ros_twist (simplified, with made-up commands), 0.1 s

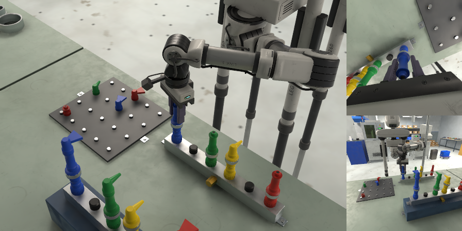R 594 29 138, 0 1 -100, -29 -96 -1, 34. Base. Camera 1261 645 966, -54 -51 -67, -69 73 0

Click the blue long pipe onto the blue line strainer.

twist: {linear: {x: 0.000, y: 0.000, z: 0.000}, angular: {x: 0.00, y: 0.00, z: 0.00}}
gripper: {position: 0.041}
cmd_vel: {linear: {x: 0.000, y: 0.000}, angular: {z: 0.00}}
